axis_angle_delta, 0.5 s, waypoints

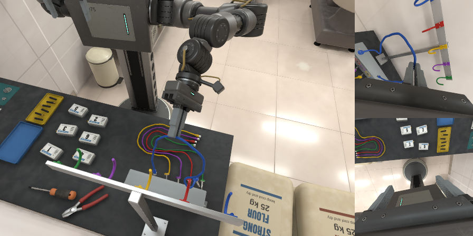R 314 -43 466, 0 0 -100, 0 -100 0, 110. L 695 374 416, 90 -13 -43, 27 -60 76, 5. Base. Camera 953 410 879, -55 -6 -83, -14 99 2

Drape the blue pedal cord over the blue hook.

right position: 0.0 0.1 0.0
left position: 7.1 7.4 4.1; rotation: -0.83 -0.48 0.27 22.2; gripper: 0.0
base: 0.0 0.0 0.0
